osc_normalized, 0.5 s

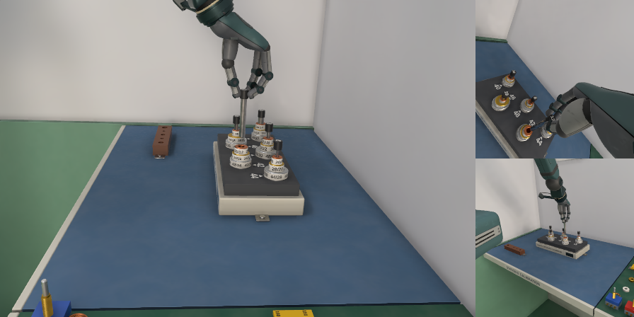R 663 -114 202, 0 0 -100, 98 -21 0, 8, tips 15 35 125, 24 57 126, 6 59 125. Camera 284 -807 356, 45 83 -34, 89 -46 5

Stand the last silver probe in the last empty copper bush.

[-0.004, 0.005, -0.117, 0.000, 0.000, 0.000, 1.00, 0.000, 0.000, 0.000, 0.000, 0.000, 0.000, 0.000, 0.000, 0.000]
